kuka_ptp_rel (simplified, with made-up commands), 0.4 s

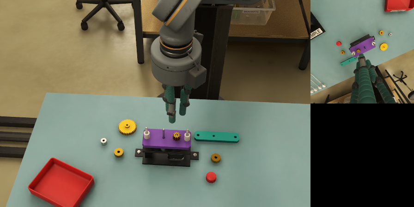R joints 11 -6 29 100 -16 60 -37, 584 -60 162, -1 0 -100, 27 -96 0, 23. Torso joints 817. Base. Camera 1155 -46 857, -65 -7 -76, -8 100 -2

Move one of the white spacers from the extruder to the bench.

PTP_REL {A1 -3.48, A2 0.39, A3 5.14, A4 -0.98, A5 1.01, A6 -5.06, A7 10.10}
